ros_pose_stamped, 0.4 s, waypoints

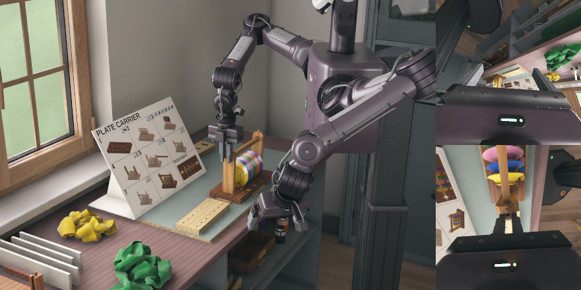R 375 -212 168, -2 -3 -100, -87 49 1, 13. L 259 366 239, 15 -55 -82, 96 27 0, 110. Base. Camera 387 1724 973, 1 -93 -36, -100 -1 0
right_pose: {position: {x: 0.3749, y: -0.2118, z: 0.1681}, orientation: {x: 0.505, y: -0.863, z: 0.006, w: 0.016}}
right_gripper: {position: 0.0128}
left_pose: {position: {x: 0.2586, y: 0.3656, z: 0.2391}, orientation: {x: 0.577, y: 0.760, z: -0.181, w: 0.238}}
left_gripper: {position: 0.1100}
base: {forward: 0.0000, left: 0.0000, turn_left: 0.000}

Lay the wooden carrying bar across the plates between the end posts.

right_pose: {position: {x: 0.3749, y: -0.2116, z: 0.1682}, orientation: {x: 0.508, y: -0.861, z: 0.008, w: 0.014}}
right_gripper: {position: 0.0281}
left_pose: {position: {x: 0.2587, y: 0.3664, z: 0.2395}, orientation: {x: 0.575, y: 0.762, z: -0.181, w: 0.237}}
base: {forward: -0.0001, left: 0.0000, turn_left: 0.000}
